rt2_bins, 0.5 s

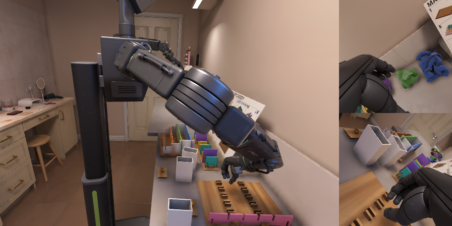R 398 -331 100, 2 9 -100, -7 99 9, 13, tips 13 26 105, 20 52 105, 5 52 106, -8 34 56, -18 33 50. L 388 416 417, 0 0 -100, -100 0 0, 81, tips 13 10 103, 18 -89 104, 3 -89 105, -11 -90 102, -24 -88 86. Base. Camera 56 -761 497, 23 93 -30, 97 -23 4

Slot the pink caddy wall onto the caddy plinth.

0 142 63 101 128 133 81 213 128 128 128 128 128 128 128 128 128 128 128 128 128 128 128 128 128 128 128 128 128 0 128 128 128 128 128 128 128 128 128 128 128 128 128 128 128 128 128 128
